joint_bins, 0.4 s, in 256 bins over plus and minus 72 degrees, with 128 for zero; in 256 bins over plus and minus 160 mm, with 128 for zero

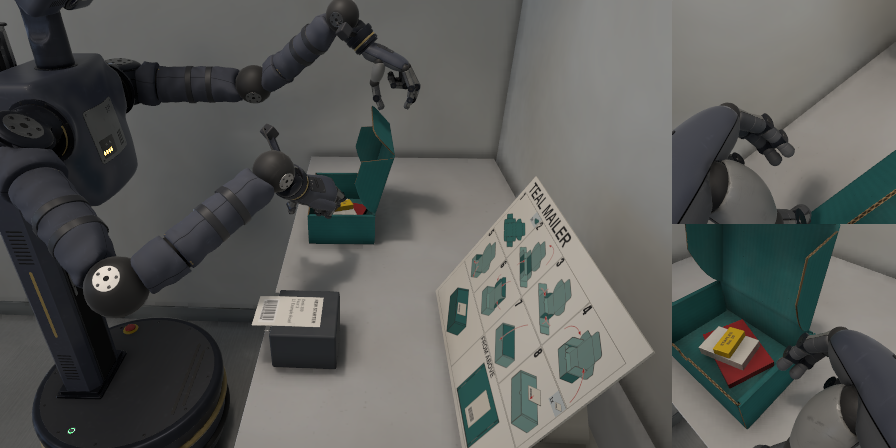R joints 53 37 -43 97 76 -66 32, 569 -76 880, -22 53 -82, 92 39 0, 71, tips 15 4 124, 24 89 125, 7 89 125, -10 41 66, -22 40 59. L joints 85 8 -34 54 36 -85 18, 749 108 1050, 9 -9 -99, -98 14 -10, 44, tips 15 -17 124, 23 -76 125, 6 -76 125, -10 -40 66, -22 -40 59. Torso joints 569. Base. Camera 663 -998 1380, -4 86 -51, 100 4 -1

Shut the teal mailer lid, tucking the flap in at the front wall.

133 115 132 83 145 128 91 188 128 128 128 128 128 128 128 128 128 128 128 128 129 127 129 128 128 128 128 128 128 128 119 128 128 128 128 128 128 128 128 128 128 128 128 128 128 128 128 128 128 128
